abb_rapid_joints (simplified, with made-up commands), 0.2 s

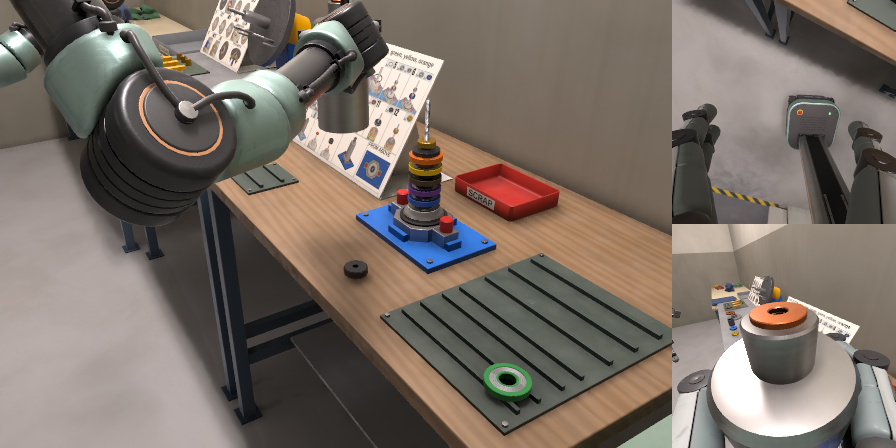R joints -7 44 111 104 -33 30, 552 -244 366, 72 68 -16, 68 -73 0, 42, tips 0 -31 146, 12 30 148, -12 27 148. L joints 10 5 105 5 -115 91, 458 258 180, 0 0 -100, 0 -100 0, 126, tips 0 75 145, 12 -74 147, -12 -74 147. Torso joints 927. Base. Camera -168 -852 550, 66 58 -48, 64 -76 -3
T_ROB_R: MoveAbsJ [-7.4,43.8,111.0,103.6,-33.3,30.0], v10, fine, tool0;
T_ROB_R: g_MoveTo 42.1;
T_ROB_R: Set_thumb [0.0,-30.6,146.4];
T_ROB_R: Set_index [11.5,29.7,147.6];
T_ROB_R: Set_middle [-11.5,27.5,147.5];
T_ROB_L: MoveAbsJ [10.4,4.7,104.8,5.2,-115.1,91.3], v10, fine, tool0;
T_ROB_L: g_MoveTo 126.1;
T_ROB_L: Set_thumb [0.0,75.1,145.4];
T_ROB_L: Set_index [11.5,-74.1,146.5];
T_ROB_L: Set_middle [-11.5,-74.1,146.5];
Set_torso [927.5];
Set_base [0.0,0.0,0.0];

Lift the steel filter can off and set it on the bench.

T_ROB_R: MoveAbsJ [-9.5,38.1,106.6,105.0,-36.0,20.7], v300, fine, tool0;
T_ROB_R: g_MoveTo 27.7;
T_ROB_R: Set_thumb [0.0,0.0,136.2];
T_ROB_R: Set_index [11.5,14.4,146.3];
T_ROB_R: Set_middle [-11.5,11.9,145.3];
T_ROB_L: MoveAbsJ [10.3,4.8,104.9,5.3,-115.1,91.4], v10, fine, tool0;
